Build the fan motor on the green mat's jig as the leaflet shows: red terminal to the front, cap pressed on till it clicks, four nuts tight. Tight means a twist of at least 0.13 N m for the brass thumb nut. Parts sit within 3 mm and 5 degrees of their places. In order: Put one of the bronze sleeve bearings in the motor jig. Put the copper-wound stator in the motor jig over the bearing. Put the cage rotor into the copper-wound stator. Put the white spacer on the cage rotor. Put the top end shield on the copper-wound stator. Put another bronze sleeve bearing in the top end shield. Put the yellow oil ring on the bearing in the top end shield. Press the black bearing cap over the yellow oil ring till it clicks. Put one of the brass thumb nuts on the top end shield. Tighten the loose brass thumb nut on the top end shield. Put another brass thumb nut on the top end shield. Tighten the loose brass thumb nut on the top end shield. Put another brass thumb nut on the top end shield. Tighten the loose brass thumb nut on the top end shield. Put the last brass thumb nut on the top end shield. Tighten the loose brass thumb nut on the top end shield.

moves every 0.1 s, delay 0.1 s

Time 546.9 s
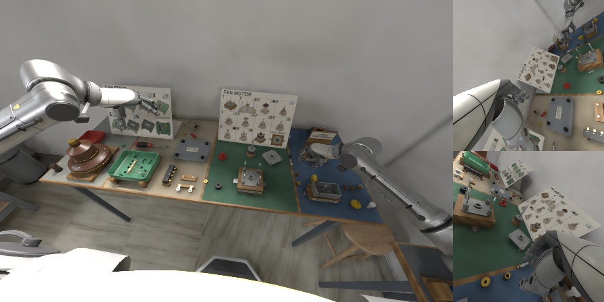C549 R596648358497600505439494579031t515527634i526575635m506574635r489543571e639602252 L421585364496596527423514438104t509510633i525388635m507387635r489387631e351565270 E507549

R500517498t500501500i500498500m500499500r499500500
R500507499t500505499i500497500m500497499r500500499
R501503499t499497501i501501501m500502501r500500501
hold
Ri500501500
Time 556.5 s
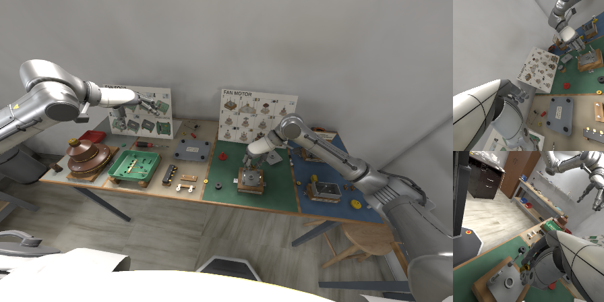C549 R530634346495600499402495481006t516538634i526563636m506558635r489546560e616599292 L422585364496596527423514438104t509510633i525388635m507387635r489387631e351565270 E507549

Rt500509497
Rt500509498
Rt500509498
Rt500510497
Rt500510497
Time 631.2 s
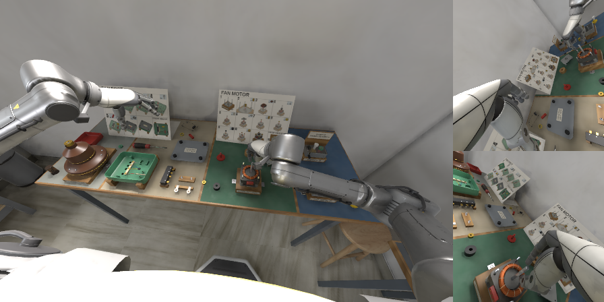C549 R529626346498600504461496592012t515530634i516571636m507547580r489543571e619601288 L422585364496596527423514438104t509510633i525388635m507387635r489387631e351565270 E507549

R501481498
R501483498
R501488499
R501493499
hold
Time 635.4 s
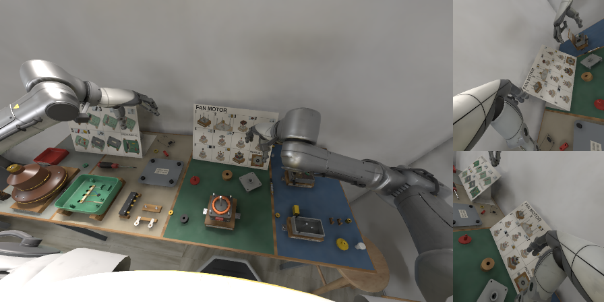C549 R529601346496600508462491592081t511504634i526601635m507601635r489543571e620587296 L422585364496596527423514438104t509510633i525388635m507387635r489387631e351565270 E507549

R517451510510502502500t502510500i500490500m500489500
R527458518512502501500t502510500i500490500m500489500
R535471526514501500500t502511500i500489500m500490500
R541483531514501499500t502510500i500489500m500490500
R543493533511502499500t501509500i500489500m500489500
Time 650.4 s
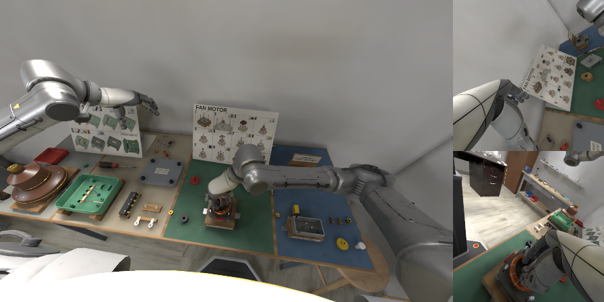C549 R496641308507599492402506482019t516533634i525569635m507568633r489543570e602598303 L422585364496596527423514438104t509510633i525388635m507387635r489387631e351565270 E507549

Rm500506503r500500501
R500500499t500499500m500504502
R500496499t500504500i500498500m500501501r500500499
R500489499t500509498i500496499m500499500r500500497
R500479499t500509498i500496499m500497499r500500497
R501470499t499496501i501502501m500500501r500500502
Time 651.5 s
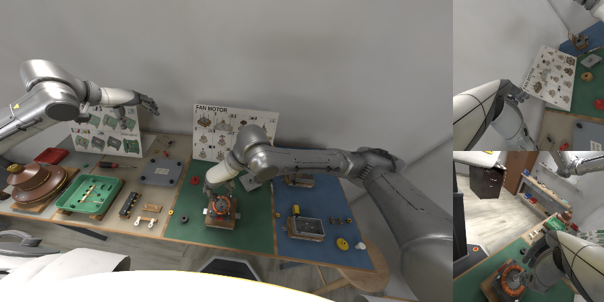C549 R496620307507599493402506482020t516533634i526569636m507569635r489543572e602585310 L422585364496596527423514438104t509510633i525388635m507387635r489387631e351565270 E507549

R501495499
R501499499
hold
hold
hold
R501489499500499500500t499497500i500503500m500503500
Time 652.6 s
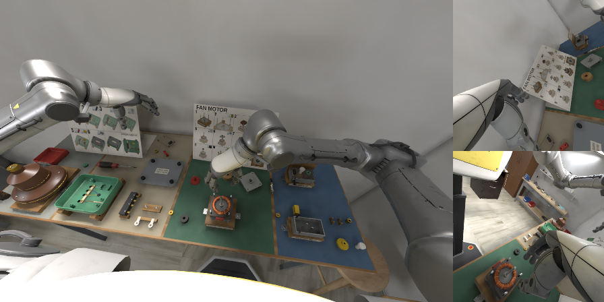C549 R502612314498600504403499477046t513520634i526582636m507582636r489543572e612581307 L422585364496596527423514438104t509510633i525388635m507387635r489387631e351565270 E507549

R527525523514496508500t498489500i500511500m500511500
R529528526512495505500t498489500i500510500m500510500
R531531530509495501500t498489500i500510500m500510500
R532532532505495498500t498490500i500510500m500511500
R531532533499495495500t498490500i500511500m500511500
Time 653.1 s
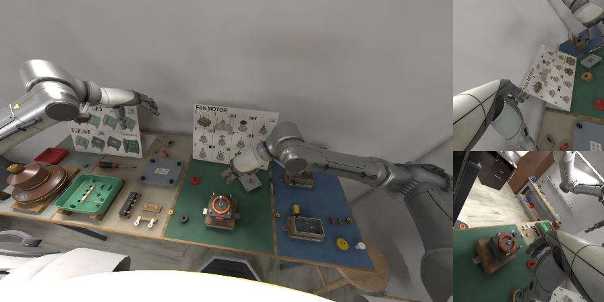C549 R517627330490597521405497468082t511502634i526600636m507600636r489543572e624585294 L422585364496596527423514438104t509510633i525388635m507387635r489387631e351565270 E507549

R530531533494495494500t498490499i499507500m500511499
R528532532488495494500t499492499i500507500m500508500
R525534528485495494500i500505499
R517533520488496496500
R510531511493497498500i500501500
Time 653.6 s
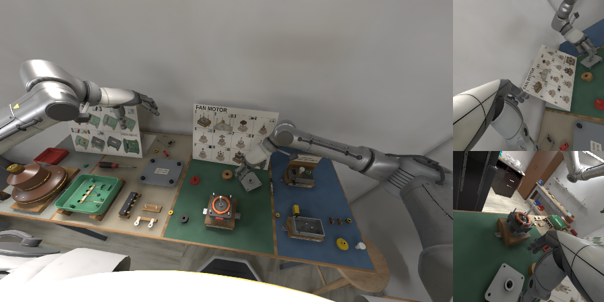C549 R530645344497600502408498460104t509491633i526611635m507612636r489543572e618584299 L422585364496596527423514438104t509510633i525388635m507387635r489387631e351565270 E507549

R505523503497498499500
R503514499499498500500
R501506498
R500502499
hold
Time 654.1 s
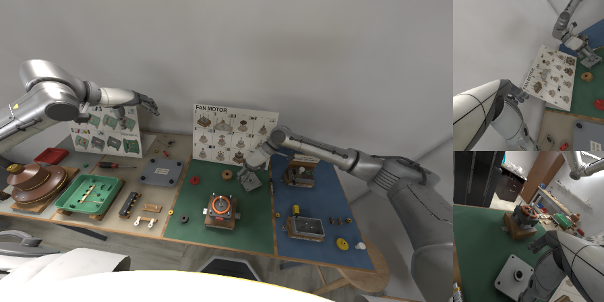C549 R531652345497600498409497458104t509491633i526612635m507612636r489543572e615588300 L422585364496596527423514438104t509510633i525388635m507387635r489387631e351565270 E507549

hold
R501499499
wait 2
R501508500
R500516501
R500521500501499499500
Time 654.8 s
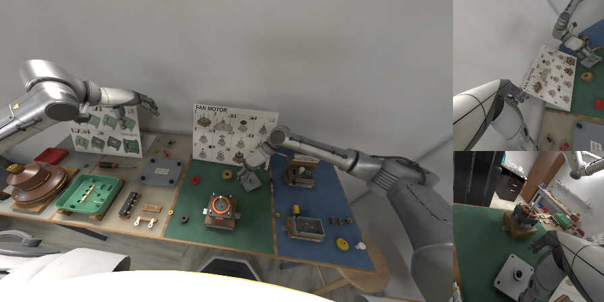C549 R531654345497600499409497458104t509491633i526611635m507612636r489543572e614590300 L422585364496596527423514438104t509510633i525388635m507387635r489387631e351565270 E507549

R501520500
R501516499
R501511499
hold
hold
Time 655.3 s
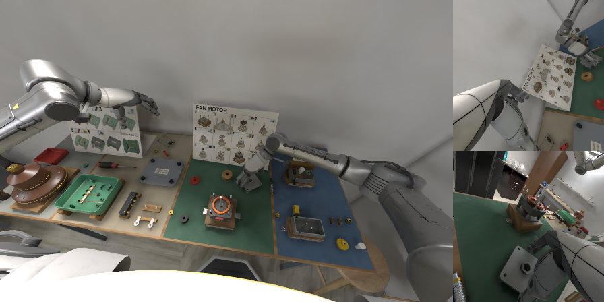C549 R531663346498600499410498457104t509491633i526611635m507612636r489543572e612593299 L422585364496596527423514438104t509510633i525388635m507387635r489387631e351564270 E507549

R501499499
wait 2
Rt501505500i500498500m500497499
Rt501506500i500496500m500496499
Rt501506500i500496500m500495500
Rt501505500i500495500m500494500
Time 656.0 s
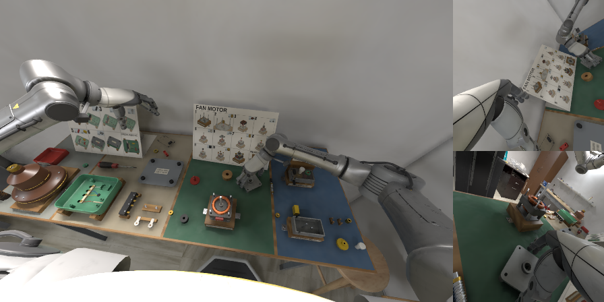C549 R531663346498600499410498457095t510496633i526608635m507608635r489543572e612593299 L422585364496596527423514438104t509510633i525388635m507387635r489387631e351564270 E507549

Rt501506500i500495500m500494500
Rt501506500i500495500m500495500
Rt501506500i500495500m500494500
Rt500503500i500499500m500499500
Rt500511501i500497501m500496500r500500498
Rt501520500i499493501m500492500r500500497
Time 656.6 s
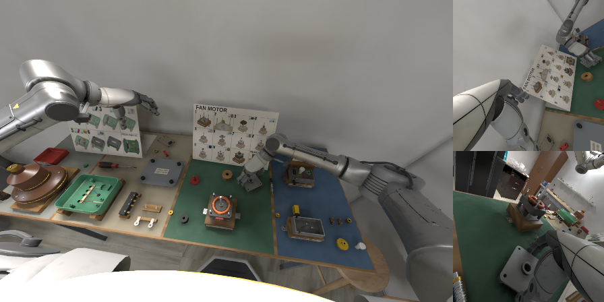C549 R531663346498600499410498457083t511503633i526602635m507602635r489543571e612593299 L422585364496596527423514438104t509510633i525388635m507387635r489387631e351564270 E507549

Rt501525500i499489501m500489500r500500497
Rt501523499i499488501m499488500r500500497
Rt501523499m499487500r500500497
Rt501523499r500500497
Rt501523499r500500497
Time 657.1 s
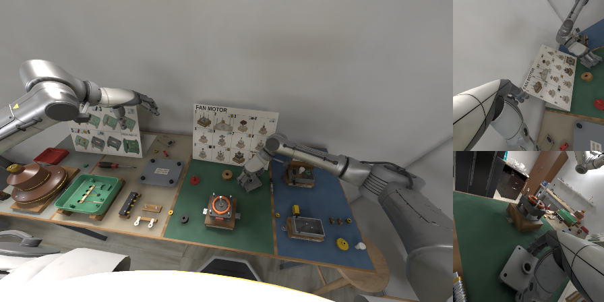C549 R531663346498600499410498457080t511505634i526601636m507601635r489543566e612593299 L422585364496596527423514438104t509510633i525388635m507387635r489387631e351565270 E507549

Rt501523499m500488499r500501497
Rt501523499r500501497
R500494499t501523499r500501497
R500485499t500523499r500501498
R500473498501503501500t500523499
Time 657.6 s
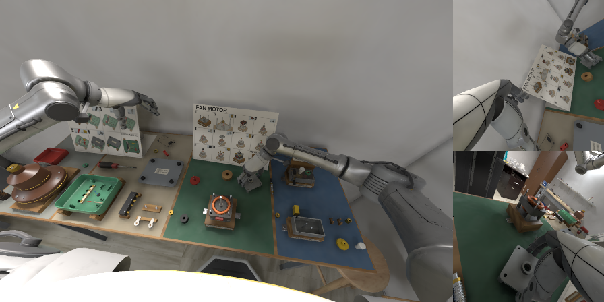C549 R531661346498600500410498457080t511504634i526601636m507601635r489545561e613592300 L422585364496596527423514438104t509510633i525388635m507387635r489387631e351564270 E507549

R499462495503506501500t500524499r500502499
R497456492508508502500t500524498
R494456489512509504500t500524498
R491460485514509505500t500523498
R488463481514509506500t500523499
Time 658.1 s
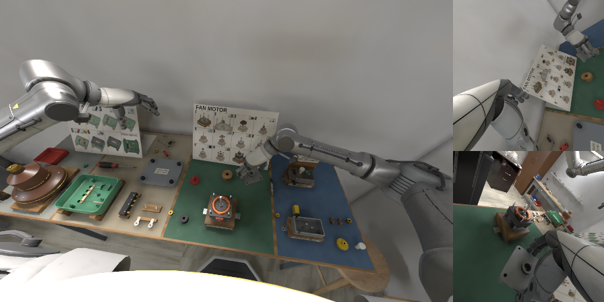C549 R528640343495599516405500470080t511505634i526601636m507601635r489547560e624586294 L422585364496596527423514438104t509510633i525388635m507387635r489387631e351565270 E507549

R484464477511508507500t500523499
R479465473506509507500t500523499
R474466470501509506500t500524499
R472469467498509506500t500524499
R472471468495509505500t500524499
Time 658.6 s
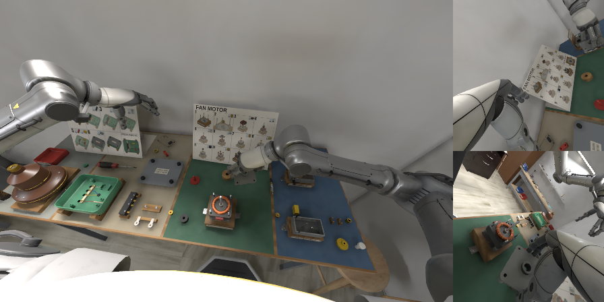C549 R516622329489596526401492486080t511504634i526601636m507601635r489547560e626589290 L422585364496596527423514438104t509510633i525388635m507387635r489387631e351565270 E507549

R473472470492509502500t500524499
R474473472489509499500t500524499
R474474473486509497500t500524499
R474483473486509496500t500524499
R474497473488509495500t500524499
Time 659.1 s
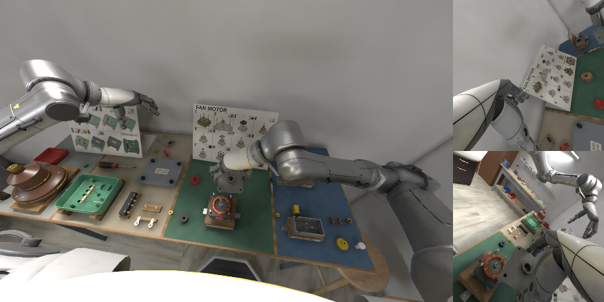C549 R502610314494599508400493505080t511504634i526601636m507601635r489547560e613590301 L422585364496596527423514438104t509510633i525388635m507387635r489387631e351565270 E507549

R480512477491508496500t500524499e469521508
R490523487495505498500t500524499e482527494
R498524495499503499500t500524499e495523488
R502518498500501500500t500524499
R501510498t500524499
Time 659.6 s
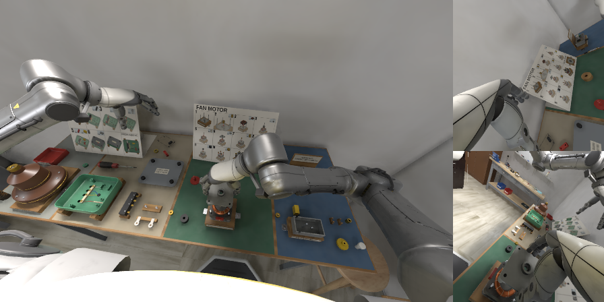C549 R497620308499600500401499514080t511504634i526601636m507601635r489547560e605600300 L422585364496596527423514438104t509510633i525388635m507387635r489387631e351565270 E507549

Rt499524498
Rt499524498
Rt499524499
Rt499523499
Rt499524499
Rt499524499i500489501
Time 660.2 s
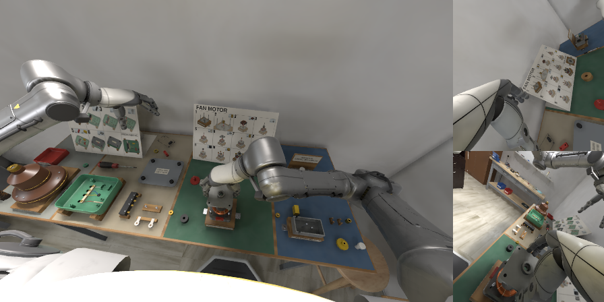C549 R497621308498600500401498513080t511504634i526601636m507601635r489547560e605600300 L422585364496596527423514438104t509510633i525388635m507387635r489387631e351565270 E507549

R501499499t499524499
Rt499524498
Rt499524498
Rt499524498
Rt499523499
R501501499t499523499
R500503498501500499500t499523499
R500505498t499524499
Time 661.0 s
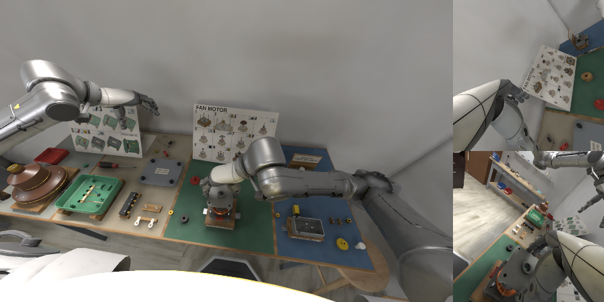C549 R497622308499600500401499513080t511504634i526601636m507601635r489547560e605601299 L422585364496596527423514438104t509510633i525388635m507387635r489387631e351565270 E507549

R500504499t499524499
R501503499t499524499
R501503499t499524498
R501504499t499524498
R501504499t499524498
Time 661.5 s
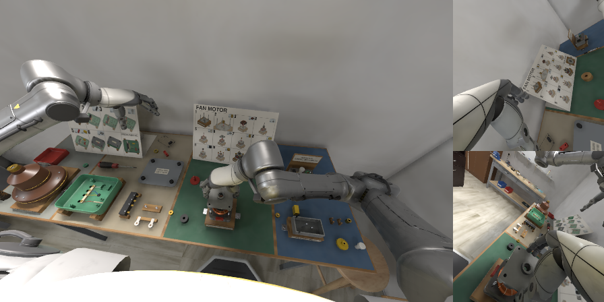C549 R496624308499600501401499513080t511504634i526601636m507601635r489547560e605602298 L422585364496596527423514438104t509510633i525388635m507387635r489387631e351565270 E507549

R501503499t499523499
Rt499523499
Rt499524499
Rt499524499
Rt499524499
Rt499524499
Rt499524499
R501502499t499524498
R501506498t499524498
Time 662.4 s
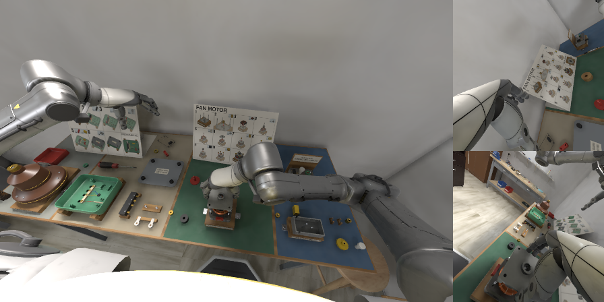C549 R497625308499600501401499513080t511504634i526601636m507601635r489547560e605603298 L422585364496596527423514438104t509510633i525388635m507387635r489387631e351565270 E507549

R501510498t499524498
R501511499t499524499
R501509499t499523499
R500506499t499524499
Rt499524499
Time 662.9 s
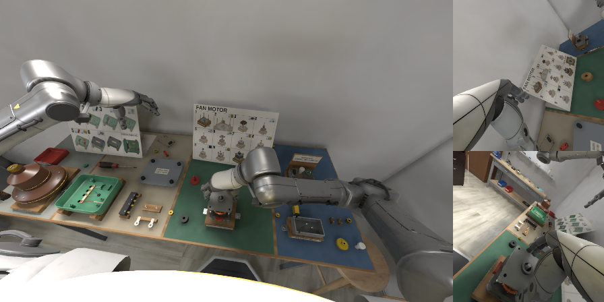C549 R497630308499600501401499513080t511504634i526601636m507601635r489547560e605606295 L422585364496596527423514438104t509510633i525388635m507387635r489387631e351565270 E507549

Rt499524499
Rt499524499
Rt499524498i499489500
Rt499524498
Rt499524499
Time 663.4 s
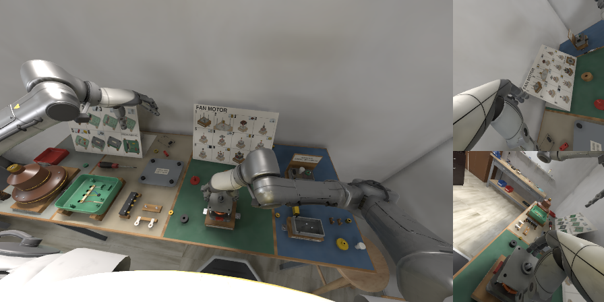C549 R496631308499600501401499513080t511504634i526601635m507601635r489547560e605606295 L422585364496596527423514438104t509510633i525388635m507387635r489387631e351565270 E507549

Rt499524499
Rt499524499
Rt499524499i499489501
Rt499524499
Rt499524499
Rt499524499
R501500499t499524499
R501502498502500501500t499524499
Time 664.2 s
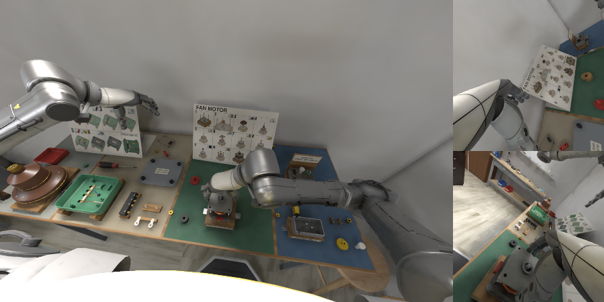C549 R496631308499600501401499513080t511504634i526601635m507601635r489547560e605606295 L422585364496596527423514438104t509510633i525388635m507387635r489387631e351565270 E507549

R501503498t499524499
R501502499502500501500t499524499
R501502499t499524499
R501503499t499524499
R501503499t499524499
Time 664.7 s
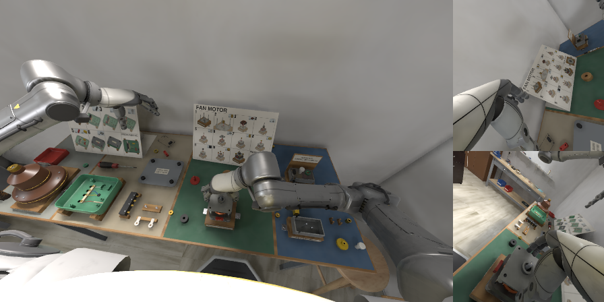C549 R496633308498600503401498513080t511504634i526601635m507601635r489547560e606608293 L422585364496596527423514438104t509510633i525388635m507387635r489387631e351565270 E507549

R501504499t499524499
Rt499524499
R501502499t499524499
Rt499524498
Rt499524498
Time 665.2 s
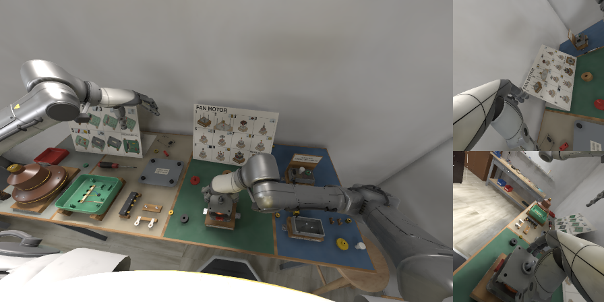C549 R497634308498600503401498513080t511504634i526601635m507601635r489547560e606609292 L422585364496596527423514438104t509510633i525388635m507387635r489387631e351565270 E507549

Rt499524499i499488501
Rt499523499
Rt499523499
R501501499t499524499
R501506499t499524499
R501510499t499524499
R501511499t499524499m500488499
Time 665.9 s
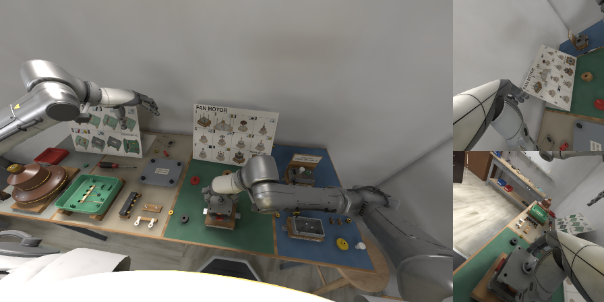C549 R496637308498600503401498513080t511504634i526601635m507601635r489547560e606610291 L422585364496596527423514438104t509510633i525388635m507387635r489387631e351565270 E507549

R501508499t499524499
R501506499t499524499
R501503499t499524499
Rt499524498
Rt499524498
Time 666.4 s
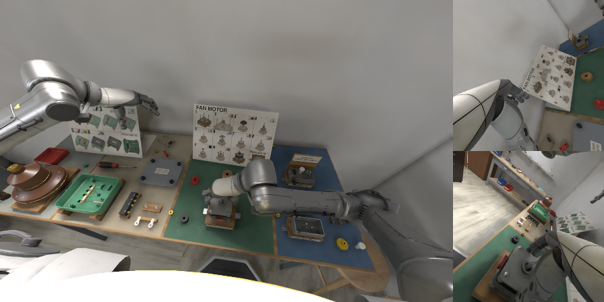C549 R496640308498600503401498514081t511504634i526601635m508601635r489547560e606611290 L422585364496596527423514438104t509510633i525388635m507387635r489387631e351565270 E507549

Rt499523499
Rt499523499
Rt499523499
Rt499524499
Rt499512500i499494501m500494500
Rt500500499i500500501m500499500
Rt500499500i500501500m500501500
hold
Rt500500501i500501500m500501500
Rt500499500i500501500m500501500
Rt499495500i500504500m500505500
Rt499491500i500507500m500507500r500498505
Rt499492500m499506500
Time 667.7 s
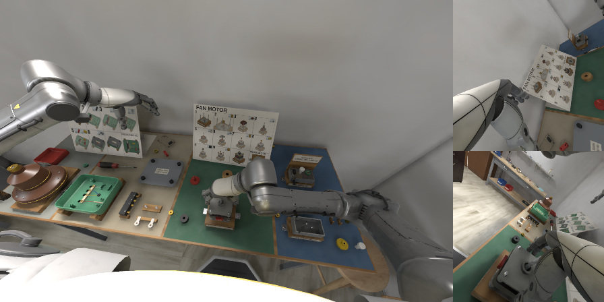C549 R496640308498600503401498513091t510499634i526607636m508607635r489547560e606611290 L422585364496596527423514438104t509510633i525388635m507387635r489387631e351565270 E507549

Rm499502500r500499506
Ri499499500r500499506
Rr500499505
hold
Rr500499502
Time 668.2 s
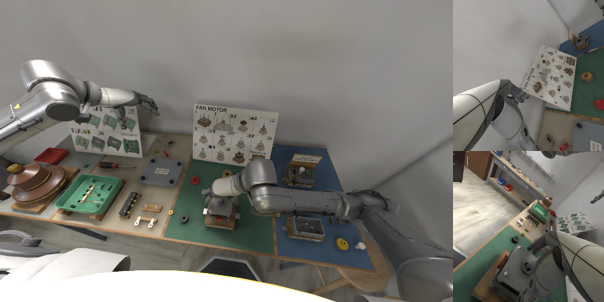C549 R496640308498600503401498513101t509492634i525610635m507610635r489544570e606611290 L422585364496596527423514438104t509510633i525388635m507387635r489387631e351565270 E507549

hold
R501497499
R501492499
R501484499
R501477498
R500470499
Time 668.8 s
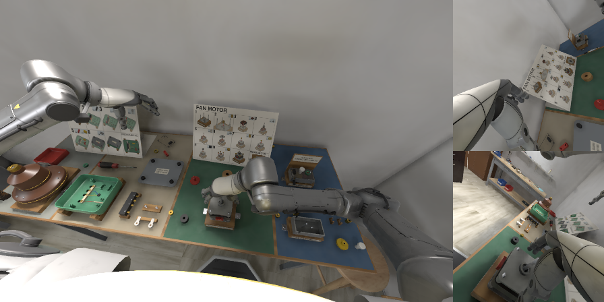C549 R497635308498600503401498513101t509492634i525610635m507610635r489543572e606608292 L422585364496596527423514438104t509510633i525388635m507387635r489387631e351565270 E507549

R500466499
R500467499
R501473499
R501483499
R501492498
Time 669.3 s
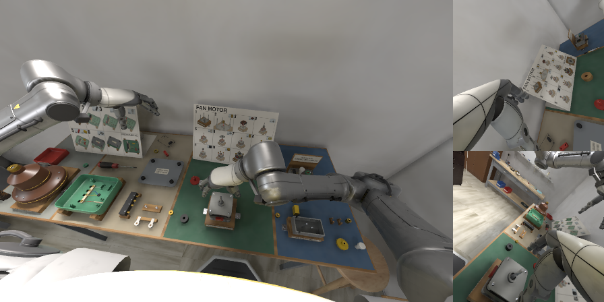C549 R496620308498600503401498513101t509492634i525610635m507610635r489543572e605600300 L422585364496596527423514438104t509510633i525388635m507387635r489387631e351565270 E507549

hold
R501499499
hold
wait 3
B494504500
B484512500
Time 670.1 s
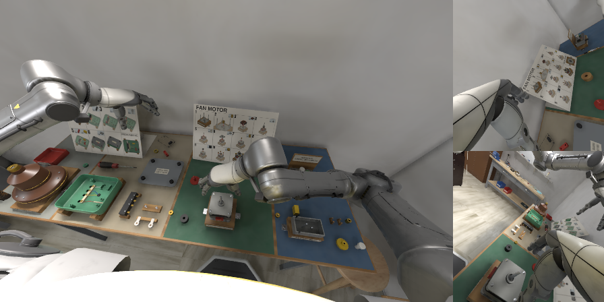C549 R496619308498600503401498513101t509492634i525610635m507610635r489543572e604600300 L422585364496596527423514438104t509510633i525388635m507387635r489387631e351565269 E507549

B472521499
B462529499
B454534499
B450537499
B450537499
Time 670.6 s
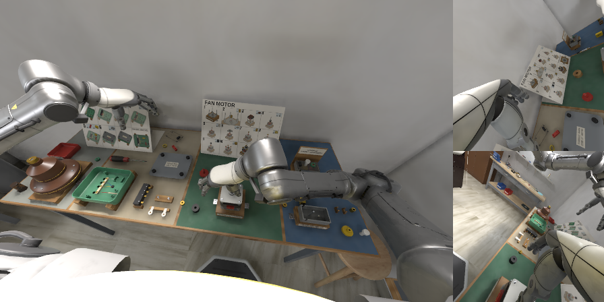C549 R496619308498600503401498513101t509492634i525610635m507610635r489543572e602600298 L422585363496596527423514438104t509510633i525388635m507387635r489387631e349565267 E507549

B453535499
B458531500
B466525500
R502500500 B476518500
B488509500
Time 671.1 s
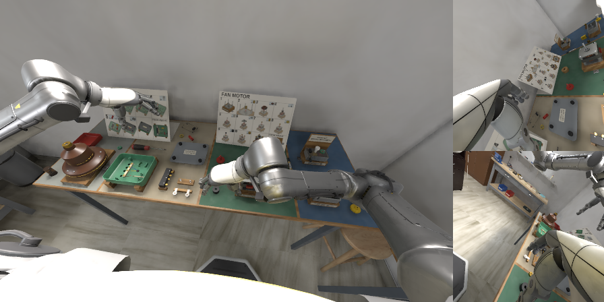C549 R497619309498600503401498513101t509492634i525610635m507610635r489543572e605600300 L422585364496596527423514438104t509510633i525388635m507387635r489387631e352565271 E507549

hold
hold
hold
hold
hold
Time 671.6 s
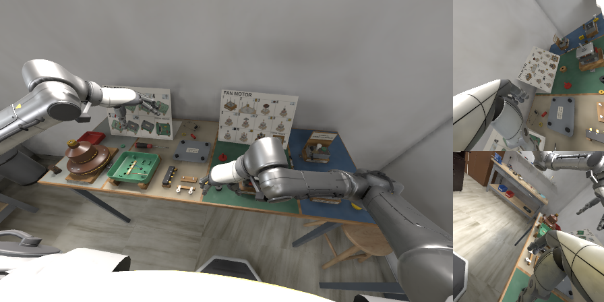C549 R496620308498600503401498513101t509492634i525610635m507610635r489543572e604600300 L422585364496596527423514438104t509510633i525388635m507387635r489387631e351565269 E507549

hold
hold
hold
Re502494503
R500499498e507480509
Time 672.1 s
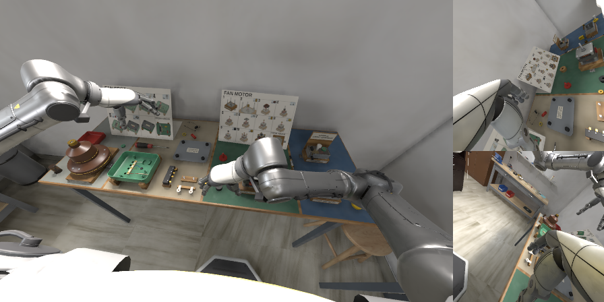C549 R496620308498600503401498513101t509492634i525610635m507610635r489543572e605599300 L422585364496596527423514438104t509510633i525388635m507387635r489387631e351565270 E507549

Re510468514
Re511463515
R502500499t500502500i500498500m500498500e512455516
R509500500500502501500t501505500i500494500m500495500e516427519
R515501502501504501500t501508500i500491500m500492500e517395521
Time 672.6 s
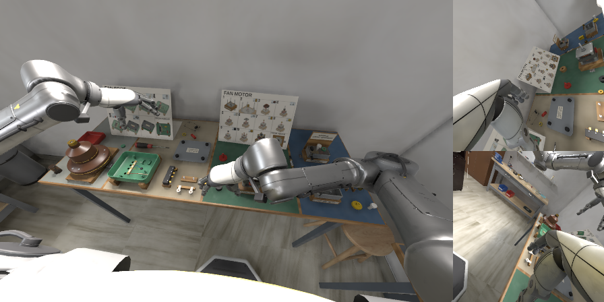C549 R497620308498600503401498514098t509494634i525608636m507609635r489543572e611576309 L422586364496596527423514438104t509510633i525388635m507387635r489387631e351565270 E507549

R526501503501506501500t502509500i500490500m500490500e512382513
R539502504500509501500t502510500i500490500m500489500e514399496
R549503505501511502500t502510500i500490500m500489500e523429481
R555504505503512503500t502510500i500490500m500489500e532459470
R557505504505513503500t502511500i500490500m500490500e539480463
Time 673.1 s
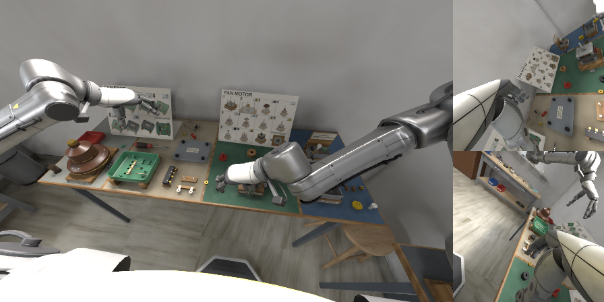C549 R514621311497600508404495528066t512509634i525591636m507592635r489543572e622534305 L422585364496596527423514438104t509510633i525388635m507387635r489387631e352564270 E507549

R557506504506513503500t502510500i500490500m500490500e543495456
R555506505507513503500t502510500i500490500m500489500e544505450
R554506506508513502500t501509500i500490500m500489500e543511445
R554507505509514501500t501508500i500494500m500495500e538513443
R555506505510514500500t500502500i500496500m500496500
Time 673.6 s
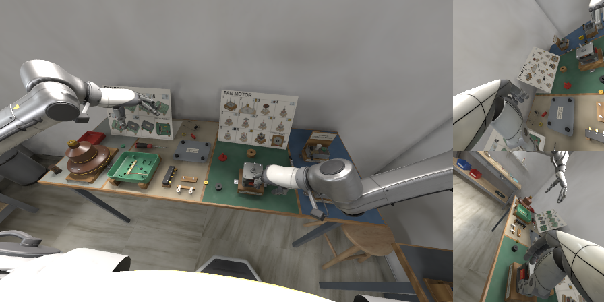C549 R542624315494598521414484549034t514525634i525575636m507575635r489543572e644536278 L421585364496596527423514438104t509510633i525388635m507387635r489387631e351565270 E507549

R555506506508514499500t500503500
R554506507505514498500t500503499i500497499m500497499r500500499
R553506507503514498500t500500501i501500500m500499500r500501500
R554505507502514498500t500501500e509492462
R553505507501513499500i500501500e506491467
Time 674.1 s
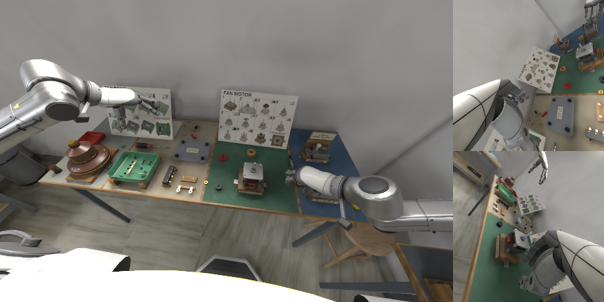C549 R570627319503595532428480567028t515528634i526572635m507572635r489544571e654537252 L421585364496596527423514438104t509510633i525388635m507387635r489387631e351565270 E507549

R553505507500513499500t500501500e504491471
R554505507500514499500r500499500
R554504508501514499500
R553505508501513499500
R553505507501513500500
